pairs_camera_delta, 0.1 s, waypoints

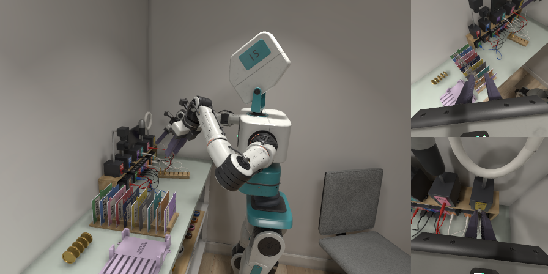R -324 33 1949, -66 69 31, 16 -27 95, 10. L -136 59 1154, -47 65 60, 67 -18 72, 30. Base. Camera 767, 5 -96 -29

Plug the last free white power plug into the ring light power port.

R: position x=-8 y=-2 z=+3 rotation rx=-0.1 ry=+0.1 rz=+1.2 grip=-10 | L: position x=-2 y=+0 z=+2 rotation rx=+0.0 ry=+0.0 rz=-0.1 | base forward=+0 left=+0 turn_left=+0.0
